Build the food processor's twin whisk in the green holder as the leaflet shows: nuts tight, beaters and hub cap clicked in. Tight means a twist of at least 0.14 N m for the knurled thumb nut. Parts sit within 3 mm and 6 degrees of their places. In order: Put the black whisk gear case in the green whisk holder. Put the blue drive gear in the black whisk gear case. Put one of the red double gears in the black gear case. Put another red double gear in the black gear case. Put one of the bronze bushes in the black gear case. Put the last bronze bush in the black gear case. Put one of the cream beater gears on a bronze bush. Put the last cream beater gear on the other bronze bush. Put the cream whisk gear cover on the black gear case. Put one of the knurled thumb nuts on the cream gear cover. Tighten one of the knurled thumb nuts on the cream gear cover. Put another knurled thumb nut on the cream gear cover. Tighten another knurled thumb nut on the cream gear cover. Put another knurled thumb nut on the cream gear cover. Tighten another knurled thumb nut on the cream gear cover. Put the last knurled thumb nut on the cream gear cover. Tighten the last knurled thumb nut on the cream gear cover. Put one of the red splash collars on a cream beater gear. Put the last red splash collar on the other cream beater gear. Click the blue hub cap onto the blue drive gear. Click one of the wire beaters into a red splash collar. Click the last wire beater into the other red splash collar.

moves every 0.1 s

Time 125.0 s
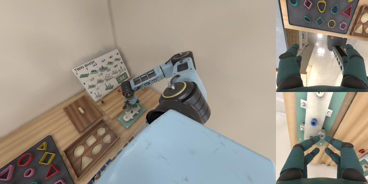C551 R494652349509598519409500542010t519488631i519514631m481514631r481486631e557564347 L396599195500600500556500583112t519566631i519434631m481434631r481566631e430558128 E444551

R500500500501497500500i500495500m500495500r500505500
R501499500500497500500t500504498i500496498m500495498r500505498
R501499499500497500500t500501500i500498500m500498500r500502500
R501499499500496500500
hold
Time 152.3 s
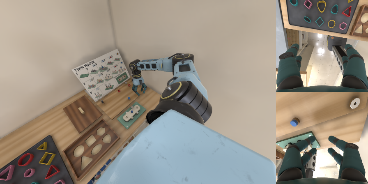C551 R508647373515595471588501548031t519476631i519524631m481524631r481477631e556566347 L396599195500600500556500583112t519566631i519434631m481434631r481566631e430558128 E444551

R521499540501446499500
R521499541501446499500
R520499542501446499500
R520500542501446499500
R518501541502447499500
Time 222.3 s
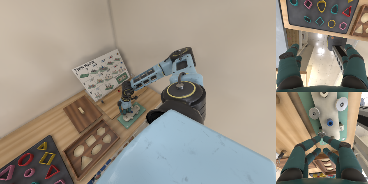C551 R479652333482597486559500420003t519490631i519510631m481510631r481490631e555560348 L396599195500600500556500583112t519566631i519434631m481434631r481566631e430558128 E444551

R506502494500437500500
R508500495500432500500
R509500496500431500500
R509500498500431500500e480502505
R509500500500431500500
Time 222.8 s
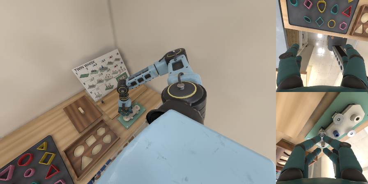C551 R483652331502597477600500508003t519490631i519510631m481510631r481490631e549562350 L396599195500600500556500583112t519566631i519434631m481434631r481566631e430558128 E444551

R509499502500430500500
R508499504500430500500
R507499505500431500500
R506500506500431500500
R505500507500431500500
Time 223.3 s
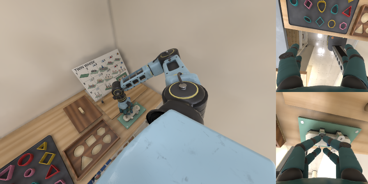C551 R486652333520597490543500590003t519490631i519510631m481510631r481490631e542563351 L396599195500600500556500583112t519566631i519434631m481434631r481566631e430558128 E444551

R503500507500431500500e488497502
R501499508500431500500e491498501
R500499508500431500500e494496501
R498500507500431499500
R496500507501431500500
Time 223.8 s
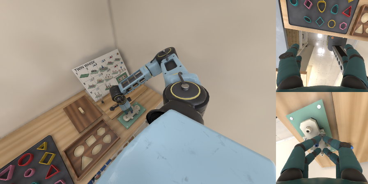C551 R486652337518597513443500582003t519490631i519510631m481510631r481490631e539562352 L396599195500600500556500583112t519566631i519434631m481434631r481566631e430558128 E444551

R495500506500431500500
R494500504500432500500
R494501502500436500500
R494503501500443500500
R497506501500462500500
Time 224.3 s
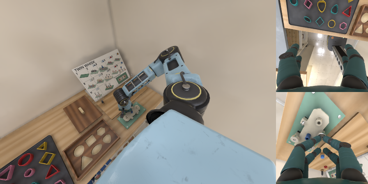C551 R482653339500598522400500501003t519490631i519510631m481510631r481490631e543561351 L396599195500600500556500583112t519566631i519434631m481434631r481566631e430558128 E444551

R499507500500484500500
R502507501500511500500
R504507501500533500500t499498500
R506507500500552500500t500498501e485506501
R508506499501564500500e484505501
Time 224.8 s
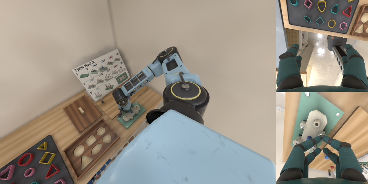C550 R483654339507598520405500533003t518491630i519510631m481510631r481490631e541562352 L396599196500600500556500583112t519566631i519434631m481434631r481566631e430558129 E444551

R508506497501571500500t501498502
R508506495501573500500
R507506494501573500500t501497502i500500501
R505506493501573500500
R504506492501574499500
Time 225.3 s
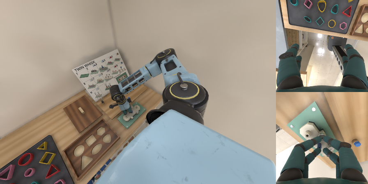C550 R486654336521598503483500599003t518492630i519511631m481510631r481490631e539563352 L396599196500600500556500583112t519566631i519434631m481434631r481566631e430558129 E444551

R502506491500574499500t501496502
R500506491500573499500t502495503 L501499501
R499506492500573499500i500499500e509500499
R497506492499573499500t501498501
R496506493499573499500
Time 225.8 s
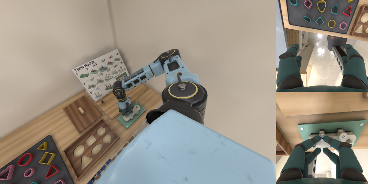C551 R484654333513598483579500561005t519490632i519511631m481510631r481490631e543564351 L396599196500600500556500583112t519566631i519434631m481434631r481566631e430558129 E444551

R494506494499573500500t500498501
R493506495498573500500i500498501
R493506497498573500500
R493506499498573500500t499498501
R492506501498573500500
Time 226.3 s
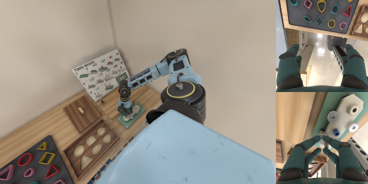C551 R480654332491598482591501459005t519489632i519510631m481510631r481490631e550563350 L396599196500600500556500583112t519566631i519434631m481434631r481566631e429558129 E444551

R493506503498573501500t499499500
R493506504498573501500
R494506505498572502500e504499499
R496505506498569502500i500499500
R497505507499561502500t499501500
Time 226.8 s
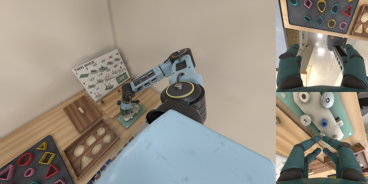C550 R478654335478598499510501400005t519488632i519509631m481510631r481490631e554562349 L396599196500600500556500583112t519566631i519434631m481434631r481566631e429558129 E444551

R497505505499541501500
R498505503499522501500t500502500
Ri500500501
hold
Rt500503500
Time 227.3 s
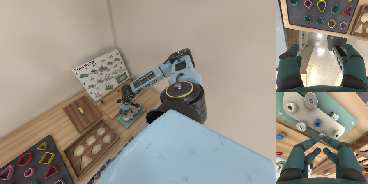C550 R478654336479598504483501401005t518488632i519509631m481510631r481490631e554562349 L396599196500600500556500583112t519566631i519434631m481434631r481566631e429558129 E444551

Rt500503499
R498501500
R498497500500498501500t500503499i500501500
R498496498500483502500t500503499
R500496495499465502500t500503499
R503497493499449502500
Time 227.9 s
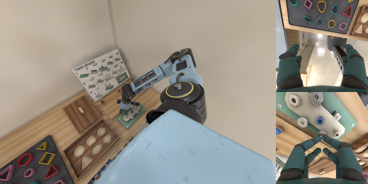C551 R478653335477597500501500400003t518491631i519510631m481510631r481490631e556561348 L396599195500600500556500583112t519566631i519434631m481434631r481566631e430557128 E444551

R504498492499440503500t500499500
R505499493499436503500
R505499494498435502500
R506499495498434502500
R507499496497434501500e483503505
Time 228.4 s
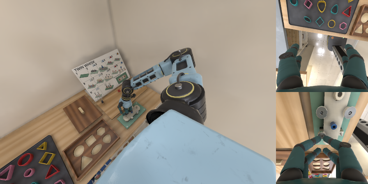C551 R480652332485596479581500441004t518490631i519510631m481510631r481490631e554561348 L396599195500600500556500583112t519566631i519434631m481434631r481566631e430558128 E444551

R508499497497433501500e480505505
R508500498498434500500e477506505
R508501500498438500500e475505505
R507504501498446500500e476505504
R505509501498463500500e481507502
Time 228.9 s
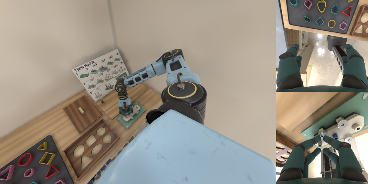C551 R483653331509595472595500532004t518490631i519510631m481510631r481490631e545563350 L396599195500600500556500583112t519566631i519434631m481434631r481566631e430558128 E444551

R503514500499483499500
R500513500500504500500i500499500
R499513499500519500500t500500501
R498512499499532500500i500498501
R497512499498541500500
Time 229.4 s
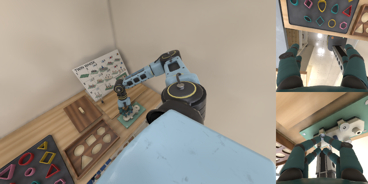C550 R482654333508596472596500529005t518491630i519512630m481510631r481490631e544565352 L396599196500600500556500583112t519566631i519434631m481434631r481566631e429558130 E444551

R496512500498547500500t501498501i500497501
R496512500498549500500t502498502
R496512501498549500500i500496502
R496512502497549501500
R496512503497550501500
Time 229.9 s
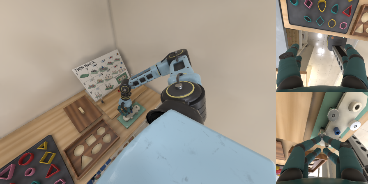C550 R480654333490596473594501467004t517490631i519510631m481510631r481490631e552563350 L396599196500600500556500583112t519566631i519434631m481434631r481566631e429558130 E444551

R496513503497549501500
R496513504497546501500t503499501
R497513504498541501500
R498513503498528501500
R499513502498515501500i500500502
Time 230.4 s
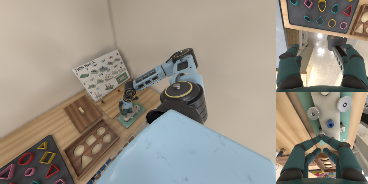C550 R478654334474596486551502414003t517489632i519508631m481510631r481490631e557561349 L396599196500600500556500583112t519566631i519434631m481434631r481566631e429558130 E444551

R499513502497506501500t504500500
hold
Ri500501502
Rt504501500i500502502
R500512502t505495500i500509502m500506500r500494500
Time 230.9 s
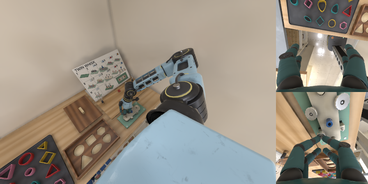C550 R478654334474595486548501412003t518489631i519508631m481510631r481490631e557561349 L396599196500600500556500583112t519566631i519434631m481434631r481566631e429558130 E444551

R500507502t505488500i500517502m500512500r500489500
R501500502t504486500i500519502
R502491502t503484501i500516501
R501482501499500501500t500490501i500503499
R502478501500492501500t498500500i500497499m500501500
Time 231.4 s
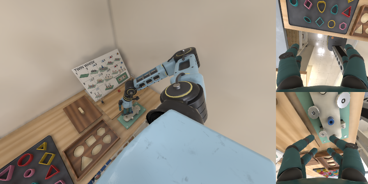C551 R478651333473595485548500412036t521473631i519525632m481522631r481479631e559560346 L396599195500600500556500583112t519566631i519434631m481434631r481566631e430558128 E444551

R502480504500480501500t497504500r500499500
R501486511499465501500
R501492520498454501500t499503500
R501496526497446501500
R502498530496442502500e472507509
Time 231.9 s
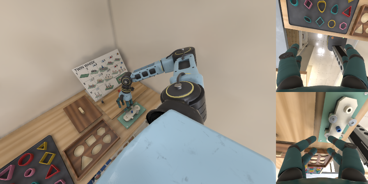C551 R479646341485594470589499454028t519478631i519522631m481522631r481478631e557560348 L396599195500600500556500583112t519566631i519434631m481434631r481566631e430558128 E444551

R503498531496441502500e466509509
R503498533496440501500e459509509
R503499534496440500500
R502499536496440499500
R501499537496441498500
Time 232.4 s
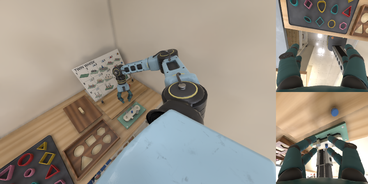C551 R481645355516592463591501541027t519479631i519522631m481522631r481478631e540563351 L396599195500600500556500583112t519566631i519434631m481434631r481566631e430558128 E444551

R500499539496441497500
R499500541497441495500
R498499542498441495500
R497499543499440494500
R496499544500440493500
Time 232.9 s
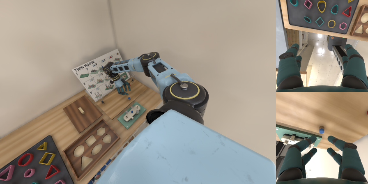C551 R481645374545588486527502596027t519479631i519522631m481522631r481478631e521566350 L396599195500600500556500583112t519566631i519434631m481434631r481566631e431558128 E444551

R495499545502440493500
R494499547503440493500
R493499548504440492500
R493499550505440492500
R492499552507440493500
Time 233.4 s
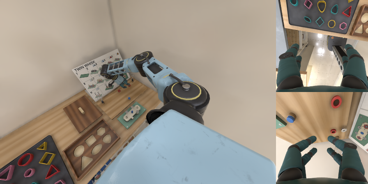C551 R478644396547582532442501582027t519479631i519522631m481522631r481478631e514565348 L396599195500600500556500583112t519566631i519434631m481434631r481566631e431558128 E444551

R491501552508441493500e517491505
R491507549510445494500e516495505
R492515542510452495500
R495522527509465497500
R497525512506478499500
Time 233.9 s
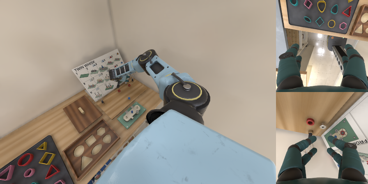C551 R474649415519573566404501526027t519479631i519522631m481522631r481478631e519564350 L396599195500600500556500583112t519566631i519434631m481434631r481566631e430558128 E444551

R499519502
R500510499
hold
hold
hold
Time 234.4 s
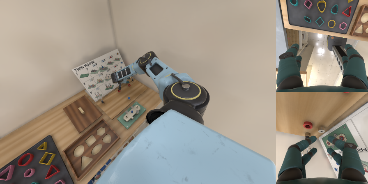C551 R473653415515572568402500521027t519479631i519522631m481522631r481478631e519566350 L396599195500600500556500583112t519566631i519434631m481434631r481566631e431558128 E444551

R502504502
R502508505
R503512508
R504514510501500501500
R504515509
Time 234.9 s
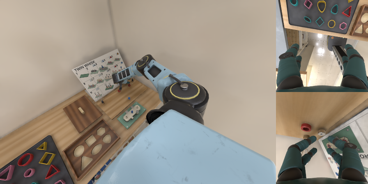C551 R474657418514572568402500521027t519479631i519522631m481522631r481478631e517569348 L396599195500600500556500583112t519566631i519434631m481434631r481566631e431558128 E444551

R503514508
R502511504
R502508502
R501504500
R501502500
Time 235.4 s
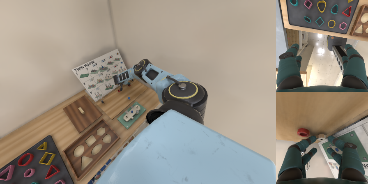C551 R475662420514572568402499521027t519479631i519522631m481522631r481478631e514574346 L396599195500600500556500583112t519566631i519434631m481434631r481566631e431558128 E444551

hold
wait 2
Rt500504500i500494499m500496500r500506499
Rr500506499
Rt500504500i500494500m500496500r500505500
Rt500504500i500495500m500496500r500504500
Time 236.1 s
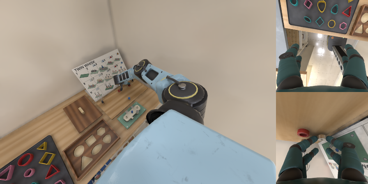C551 R474662420514572568402499521019t519482631i519517631m481518631r481483631e514574346 L396599195500600500556500583112t519566631i519434631m481434631r481566631e430558128 E444551

Rt499500500i500501500m500496500r500504500
Rt500499500i500501500m500496500r500504500
Rm500496500r500504500
Rm500496500r500504500
Rm500496500r500504500
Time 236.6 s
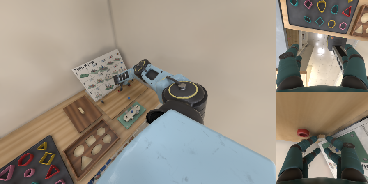C551 R474662420514572568402499521020t519482631i519518631m481513631r481489631e514574346 L396599195500600500556500583112t519566631i519434631m481434631r481566631e431558128 E444551

Rm500496500r500504500
Rm500496500r500504500
Rm500496500r500504500
Rm500496500r500504500
Rt500502499i500497499m500498499r500502499
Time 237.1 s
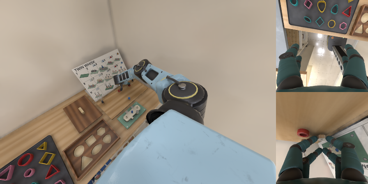C551 R474662420514572568402499521020t519482631i519518631m481508631r481494631e514574346 L396599195500600500556500583112t519566631i519434631m481434631r481566631e431558128 E444551

Rt500506498i500491497m500493497r500507497
Rt500505499m500494497r500506497
Ri500493498
hold
Rr500506497
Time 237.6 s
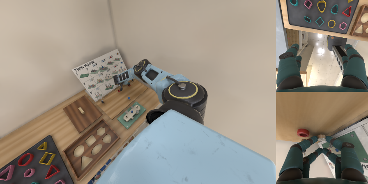C551 R474662420514572568402499521017t519483631i519516631m481507631r481494631e514574346 L396599195500600500556500583112t519566631i519434631m481434631r481566631e431558128 E444551

Rt500504498i500493498m500494497
Rt500505498
Rm500493497
R501495498i500492497r500507497
R500488496i500491497
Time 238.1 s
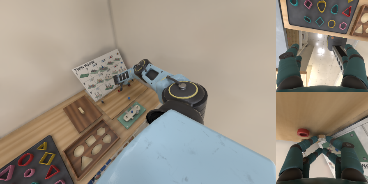C551 R474661420514572568402499521016t519483630i519516631m481507630r481495630e514574346 L396599195500600500556500583112t519566631i519434631m481434631r481566631e431558128 E444551

R499477489500501500500m500492497
R498465479500504500500
R499460465500509500500t500506498i500490496m500491495r500509495
R503462451500514500500t500507498i500488496m500489495r500511495
R508472440500518500500t500508497i500487495m500488494r500512494
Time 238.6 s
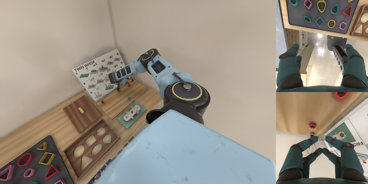C551 R474647407521572566405499531016t519483630i519515631m481506630r481495630e521564350 L396599195500600500556500583112t519566631i519434631m481434631r481566631e430558128 E444551

R514484433500520500500t500509497i500486495m500487494r500513494
R517493429500520499500
R519498428499521499500
R520499428499521499500
R520500428500521499500
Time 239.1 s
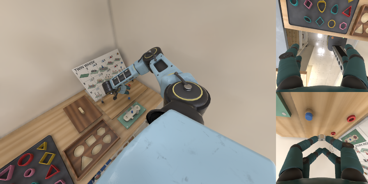C551 R482644376539572557418499557015t519484630i519515631m481506630r481495630e524562351 L396599195500600500556500583112t519566631i519434631m481434631r481566631e430558128 E444551

R520500427500521499500
R520500427500521499500
R520500427499521499500
R520500427499520500500e486507496
R520500430499520499500e483506495
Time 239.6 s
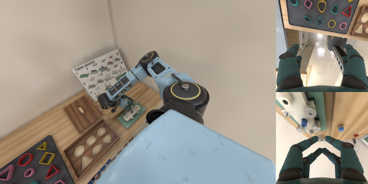C551 R490645344553572544438499578015t519484630i519515631m481506630r481495630e521566350 L396599195500600500556500583112t519566631i519434631m481434631r481566631e430558128 E444551

R519502434500519499500e479504494
R515507447500516499500e480504494
R510514466500511499500
R506516483499507500500
hold
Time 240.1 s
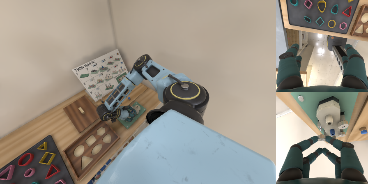C551 R495649327561572533453499588015t519484630i519515631m481506630r481495630e514569348 L396599195500600500556500583112t519566631i519434631m481434631r481566631e431558129 E444551

R502505498
hold
hold
hold
R500501500
R500503500500500499500
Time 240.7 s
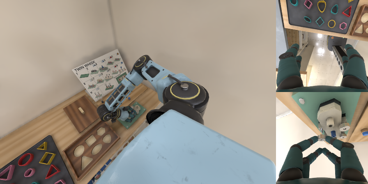C551 R495650327561572532454500589015t519484630i519515631m481506630r481495630e514569348 L396599195500600500556500583112t519566631i519434631m481434631r481566631e431558128 E444551

R500504500
R501504500
R501504500
R502505500
R501505500
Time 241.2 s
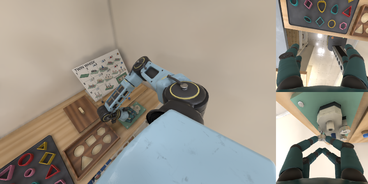C551 R495652327562571532454500589015t519484630i519515631m481506630r481495630e513571347 L396599195500600500556500583112t519566631i519434631m481434631r481566631e431558128 E444551

R501506500
R501506500
R501505500
hold
hold
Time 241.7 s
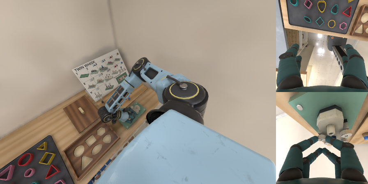C551 R495654327562571532454500589015t519484630i519515631m481506630r481495630e512572346 L396599195500600500556500583112t519566631i519434631m481434631r481566631e430558128 E444551

hold
Rt500506498i500489496m500490495r500510495
Rt500502500i500496499m500497499r500503499
Rt500499500i500501500m500501500r500499500
Rt500497500i500503500m500503500r500497500
R501497499t500495500i500505500m500505500r500495500
R501493499t500492500i500507500m500513500r500486500
R501489500t500496500i500504500r500487500
R501488500t500501500m500509500r500490500
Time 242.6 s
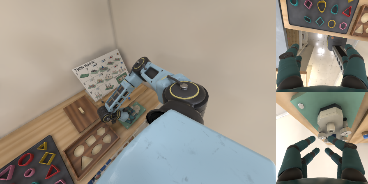C551 R495652327562572532454500589030t519476631i519522631m481517631r481483631e513571347 L396599195500600500556500583112t519566631i519434631m481434631r481566631e431558128 E444551

R502491500
Rt500502500
hold
Rr500499500
hold
R501500500
hold
hold
R501500501
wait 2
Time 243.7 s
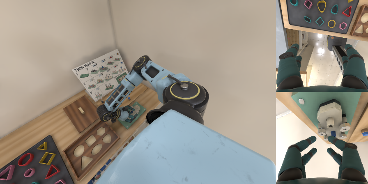C551 R495650327562571532454500589028t519478631i519522631m481522631r481478631e513570347 L396599195500600500556500583112t519566631i519434631m481434631r481566631e431558128 E444551

hold
R502500500499493502500t500504500i500495500m500495500r500505500
R502500500497487505500
R502500500495482507500t500504500i500495500r500505500
R502500501494481507500t500504500i500495500m500496500r500505500
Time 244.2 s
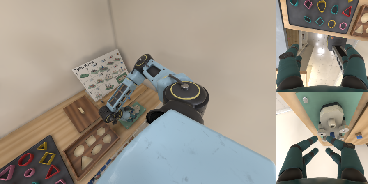C551 R495650327552576538441500581019t519483631i519517631m481517631r481483631e515568348 L396599195500600500556500583112t519566631i519434631m481434631r481566631e431558128 E444551

R502500501494481507500t500504500i500495500m500496500r500505500
R502500502494481507500t500504500i500495500m500496500r500505500
R502500502494481506500t500504500i500495500m500496500r500505500
R502501502493482506500t500501500i500499500m500499500r500501500
R501501502493482505500t500503499i500494498m500494498r500506498
